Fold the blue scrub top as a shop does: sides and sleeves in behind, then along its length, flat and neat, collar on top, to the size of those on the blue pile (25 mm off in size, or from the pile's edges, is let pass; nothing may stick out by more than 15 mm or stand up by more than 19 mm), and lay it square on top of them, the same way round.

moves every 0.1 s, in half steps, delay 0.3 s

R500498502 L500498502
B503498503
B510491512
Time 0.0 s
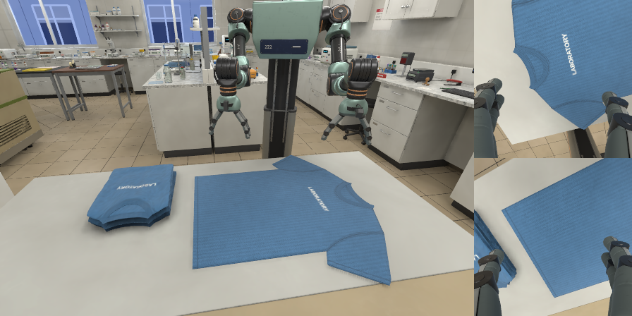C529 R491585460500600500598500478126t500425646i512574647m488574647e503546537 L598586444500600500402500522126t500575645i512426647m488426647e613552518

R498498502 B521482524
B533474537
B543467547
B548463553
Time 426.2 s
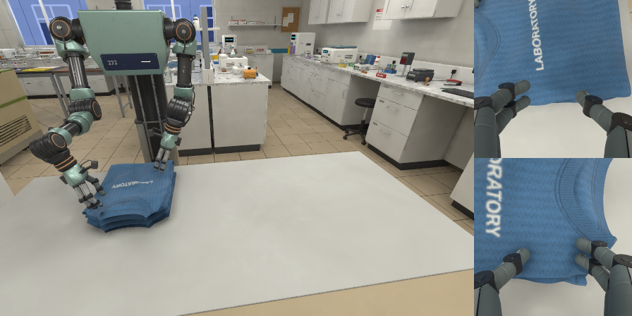C529 R373631417538592504527493404060t500460646i512538647m488537647e337572493 L424616452463593494500507600060t500539646i512462646m488462646e432578532

R488504500
R487504502
R487504502
R487504502t500500501
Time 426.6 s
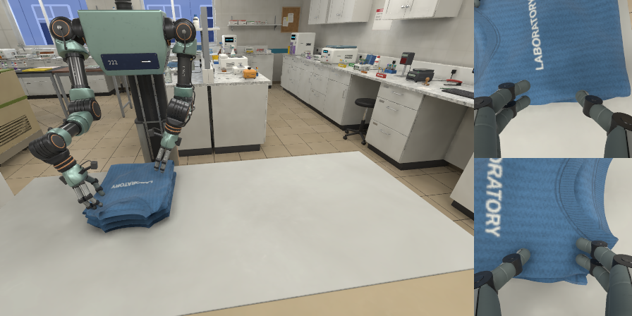C529 R373631417538592504527493404060t500461645i512538647m488538646e336572493 L424616452462592494500507600060t500539646i512462646m488462646e432578532

R487502502
Rm500499501
R493506503
R496508501
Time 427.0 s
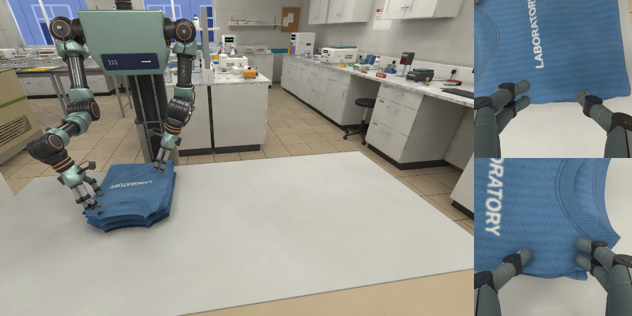C529 R371631416538592504527493404060t500462645i512538647m488539646e335572492 L424616452462592494500507600060t500539646i512462646m488462646e432578532

R496508501t500498500
R495510503500498502500
hold
Rm500499500
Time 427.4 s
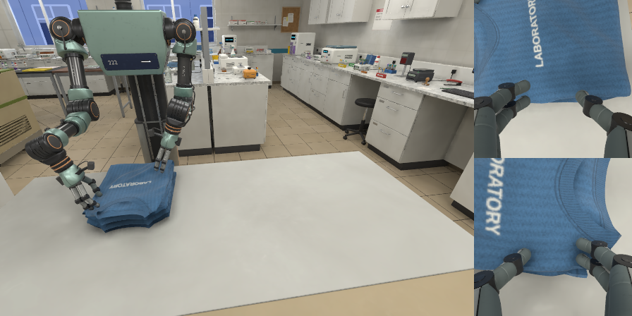C529 R370631416538592504527493404059t500462646i512538647m488538647e334572492 L424616452463592494500507600060t500539646i512462646m488462646e432578532

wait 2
R493504503
R493496505
R495484505500500500500
R496472509500500498500
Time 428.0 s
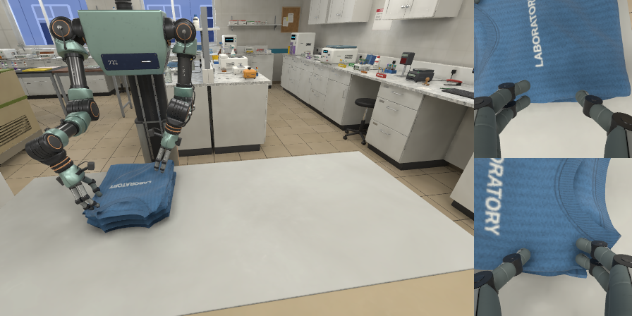C529 R370631416538592504527493404060t500461645i512538647m488538647e334572492 L424616452462592494500507600060t500539646i512462646m488462646e432578532

R497462514t500499501
R498460520498498498500t500500501
R499462524t500501500m500501500
R496466528501500496500
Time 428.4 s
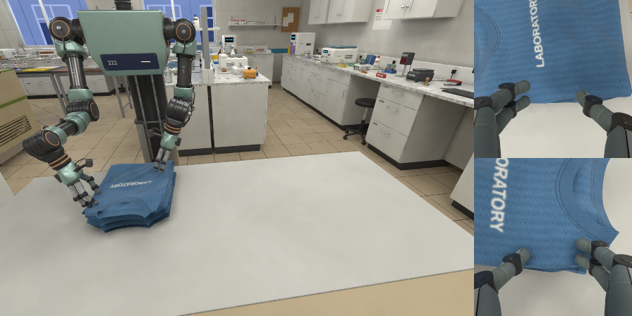C529 R370628417538592504527493404060t500460645i512538647m488538647e334573493 L424616452463593494500507600060t500539646i512462646m488462646e432579532

R495472536
R494476542
R494482548500498498500
R493486554501498496500
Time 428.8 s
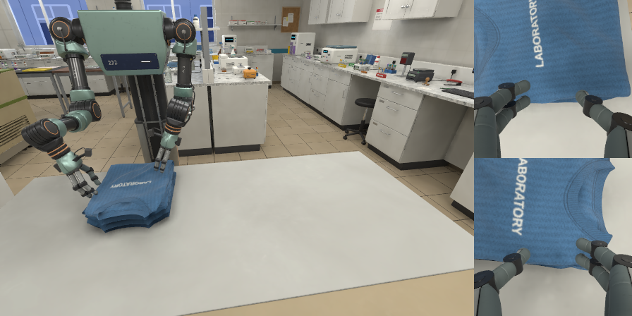C529 R369620422540592504527492404060t500461646i512538647m488538647e334574497 L424616452462592494500507600060t500539646i512462646m488462646e432579532

R492492560
R491496565500500498500
R490502571500500498500
R489508575501500496500
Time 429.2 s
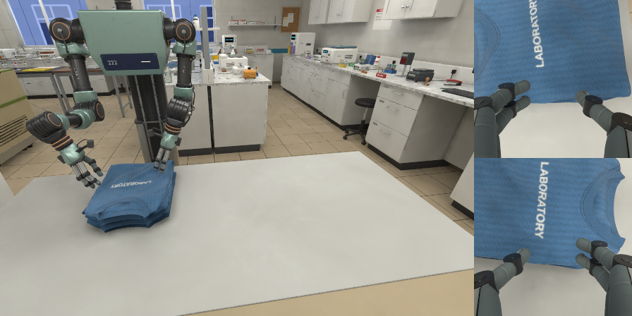C529 R368617432542591505528492404060t500461646i512538647m488538647e332577505 L424616452462592494500507600060t500539646i512462646m488462646e432578532

R490510569
R491510564
R494508548
R495506534
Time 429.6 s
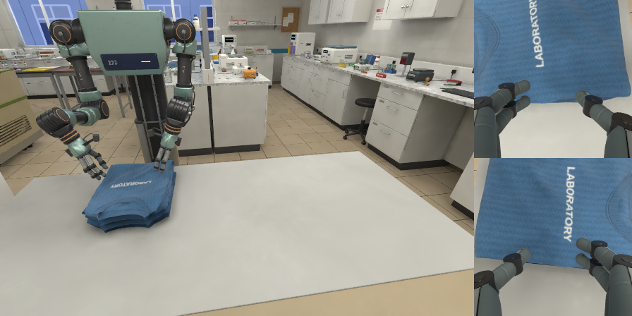C529 R366618446543590505528492404060t500461646i512538647m488538647e331579519 L424616452462592494500507600060t500539646i512462646m488462646e432578532

R496502518
hold
hold
hold
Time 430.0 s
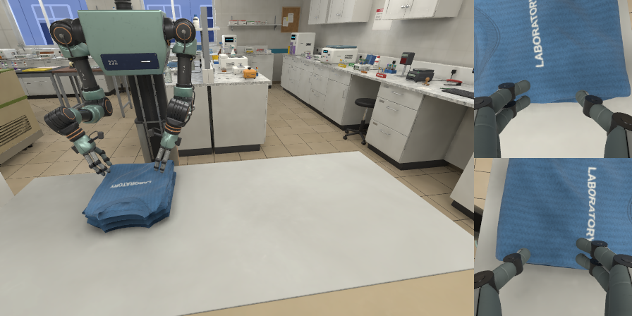C529 R364619455543590505528492404060t500461646i512538647m488538647e330579529 L424616452463593494500507600060t500539646i512462646m488462646e432578532

hold
R500500502500500498500 L498500508
L497504514500500502500
R500502502 L496508522499500504500
L495508525499500506500
R500502502500500498500 L494510529499500506500
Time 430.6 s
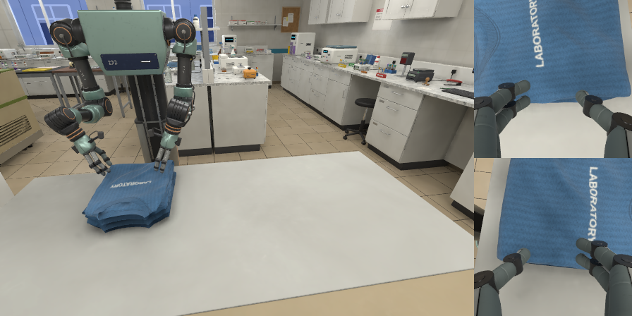C529 R364620455544590505528492404060t500461646i512538647m488538647e329579530 L424616452463593494500507600060t500539646i512462646m488462646e432579532

R500502502 L494510529499500506500
L492512529499500506500
R500502502 L493510527499500506500
L496508522499500506500
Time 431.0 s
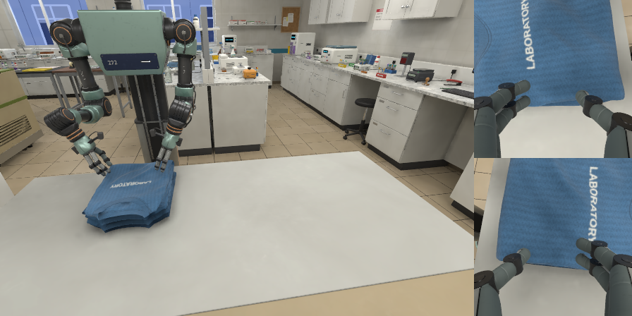C529 R364620455545589505528492404060t500461646i512538647m488538647e328579530 L423618457460591493500507600060t500539646i512462646m488462646e433579537

R500502502 L498508518
R500508502 L498512510
R500516502 L499516504
R498524502500500498500 L500524502
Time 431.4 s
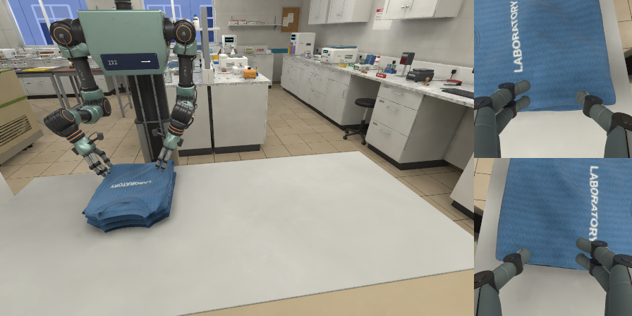C529 R364621455545589505528492404060t500461646i512538647m488538647e328579530 L421620462456589493499508600060t500539646i512462646m488462646e434579543

R498530502 L500530502
R500534502 L500534502
R502534502 L500534502
R500528502 L502528502
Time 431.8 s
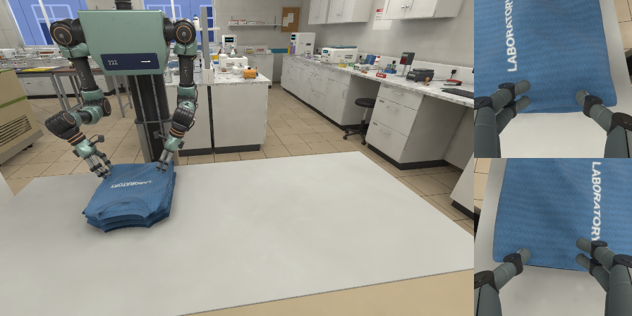C529 R364624455545589506528492404060t500461646i512538647m488538647e327579530 L421624463455589493499508600060t500539646i512462646m488462646e434579545

R500520502 L502522502
R500512502
L500508502500500500500t500501500m500500501
hold
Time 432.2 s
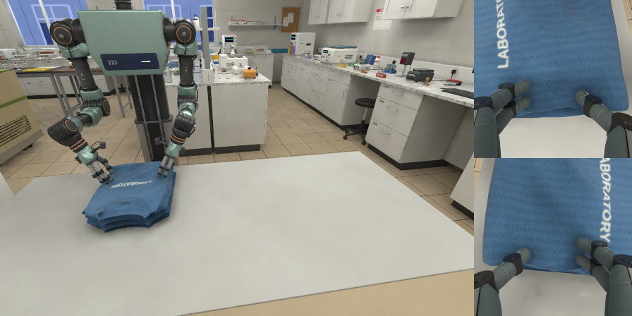C529 R364631455546589506528492404060t500461646i512538647m488538647e326579530 L421630463455589493499508600060t500539646i512462646m488462646e435579545

R500506500t500499500m500499500 L500506500m500501501
R500498502 L500496502
R499486504 L499484504
R498472508 L498472508
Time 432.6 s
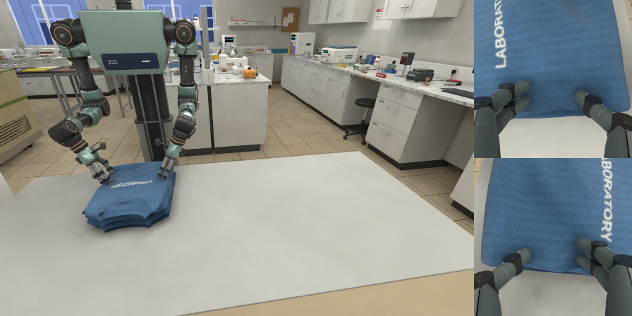C529 R364631455546589505527492404060t500461645i512538647m488539646e326579530 L421631463455589492500508600060t500538645i512462646m488461646e435579545

R500462512 L499462514
R498462520 L500464522
R496470528 L498470528
R495482534 L497482534
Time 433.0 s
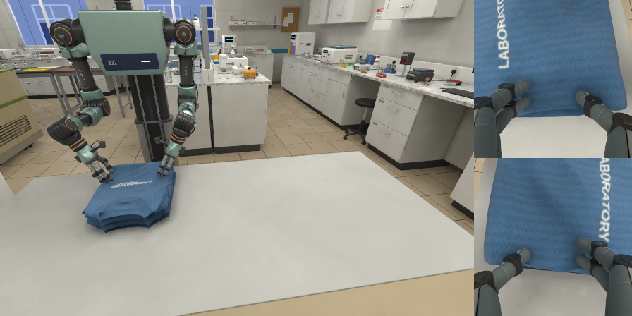C529 R364629455546589506528492404060t500461645i512538647m488538646e327579531 L421628463455589493499508600060t500539646i512462646m488462647e435579546

R495492536 L497490536
R495498534 L497498534
R496502528 L496502528
R497508516 L499508516
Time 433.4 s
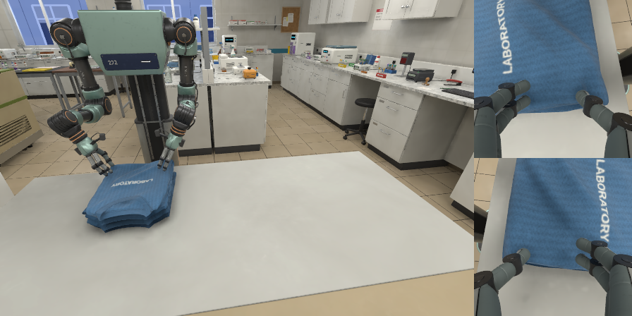C529 R363623460546589505527492404060t500461645i512538647m488538646e327579535 L421623468455589492499508600060t500539646i512462646m488462647e434579550

R499514506 L499514506
R500522500 L500522502
R500526500 L500526502
R500526502 L502528502
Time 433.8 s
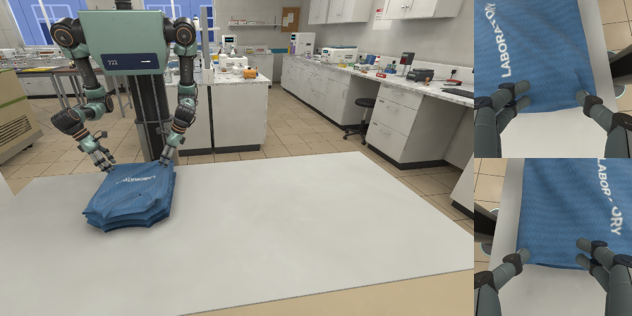C529 R363623465546589505528492404060t500461645i512538647m488538646e326578540 L420623474455589492499508600060t500539646i512462646m488462647e433578556

R499526504 L502526502
R500522502 L500522502
R500518502 L500518502
R500510500
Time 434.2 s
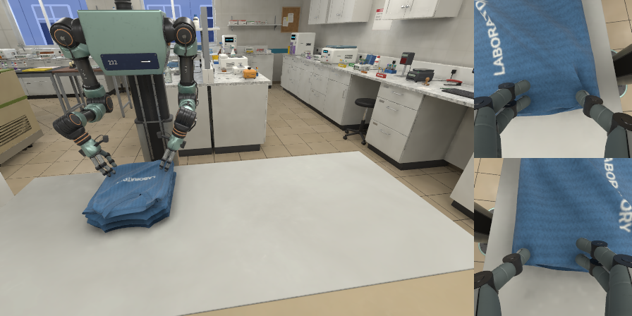C529 R363628465546589506528492404060t500461645i512538647m488538646e326578541 L420628474455589493499508600060t500539646i512462646m488462647e433578556

Rm500501501 Lm500499500
Lt500501500
hold
R500500500 L500500500500502502500
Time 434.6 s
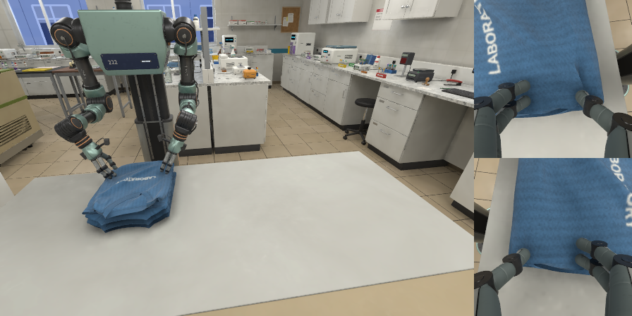C529 R363631465546589505528491404060t500461645i512538647m488538646e325578541 L420631474455589492499508600059t500539645i512462646m488462647e434578556

R500490500500500498500t500500501 L500492500499502504500
R504478501501498494500 L498480500499502506500
R506468499502498490500 L495468497498500508500
R511464498502500488500 L491464494498500510500
R515466497502500488500 L489466494500502512500
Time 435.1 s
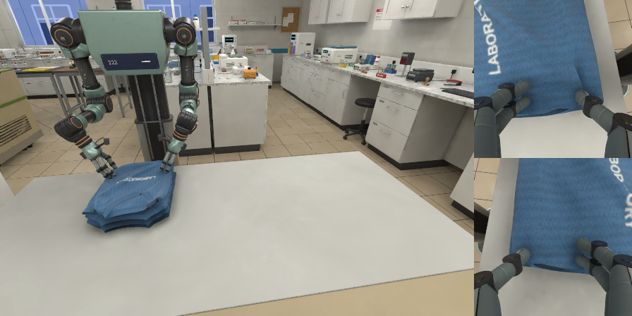C529 R363631465546588505528491404060t500461645i512538647m488538647e325578541 L420630474454588493500508600059t500538645i512462646m488462647e435578556

R519472496502498488500 L485472491500502512500
R525478495502498488500 L482478488498500512500
R530484494502498488500 L476484485498500512500
R534490493500500488500 L473490482498502512500
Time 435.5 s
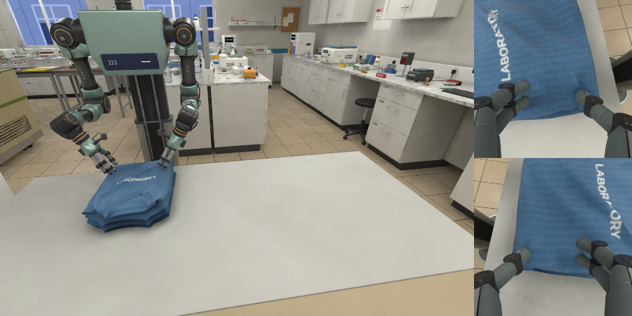C529 R364625465552585507527491404060t500461646i512538647m488538647e323578539 L419625473449586492500509600060t500539645i512462646m488461647e437578555

R538496491500500488500 L469496480500502512500
R538502491502500490500 L471502482500502510500
R532504492502498492500 L475502485498500508500
R521504496 L484504491499500506500
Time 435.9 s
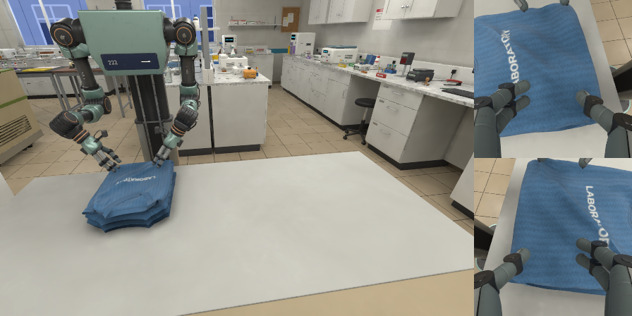C529 R371621463559580509528490404060t500461646i512538647m488538647e326579537 L414620469441580492500510599060t500539645i512462646m488461647e436579552

R512500500 L491502496
hold
R500498502
hold
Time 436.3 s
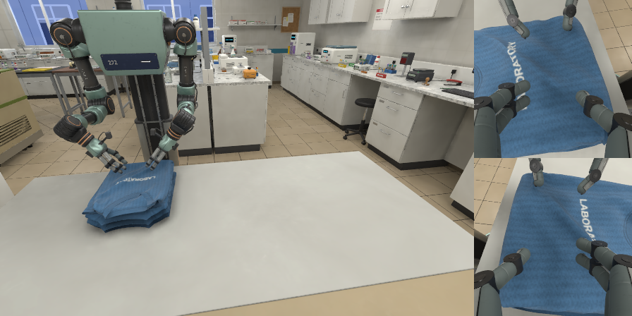C529 R377622461563577510528489405060t500461646i512538647m488538647e331579534 L409621466436577492500510599060t500539645i512462646m488461647e433579549

hold
hold
hold
R498500502
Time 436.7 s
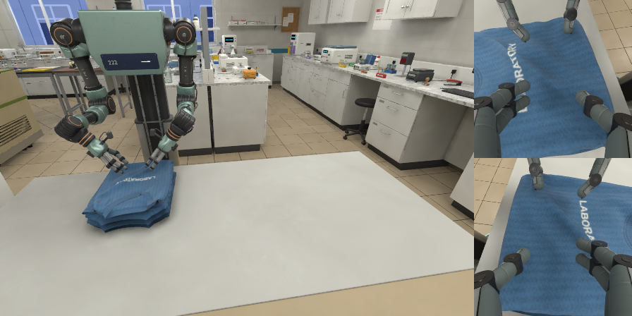C529 R378622461563577510528489405060t500461646i512538647m488538647e331579534 L409621465436576492500510599060t500539645i512462646m488461647e433579548

hold
L500498502
hold
hold
R502506500 L500506502
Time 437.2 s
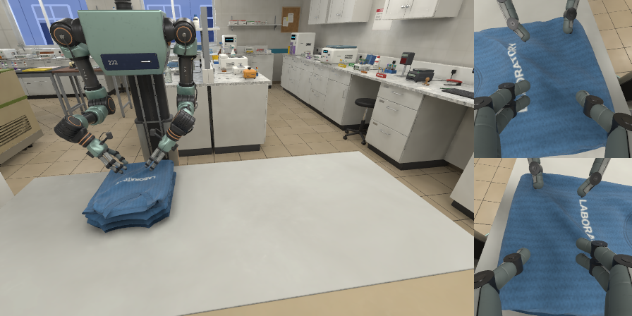C529 R378622461563577510528489405060t500461646i512538647m488538647e331579534 L409621465436576492500510599060t500539645i512462646m488461647e433579548

R502514502 L500514502
R500524502 L500524502
R500530502 L500530502
R500530502 L500532502
R500530502 L500530502
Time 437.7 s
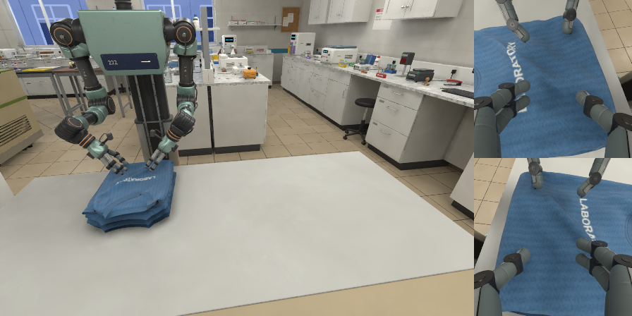C529 R378623461563577510528489405060t500461646i512538647m488538647e331579534 L409623465436576492500510599060t500539645i512462646m488461647e433579548

R500526502 L502526502
R500520502 L502520502
R497514504500500500500t500500499
hold
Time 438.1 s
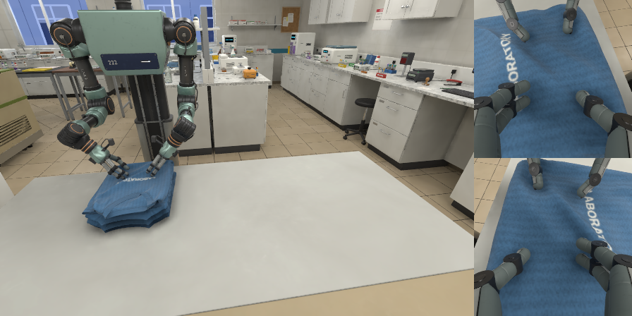C529 R378630461564577510528489405060t500461646i512538647m488538647e330579534 L409629465436576492500510599060t500539645i512462646m488461647e434579548

Rm500499500 Lm500501500
Rm500498500
R498502502 L500498502t500502501
R497490504 L499486504
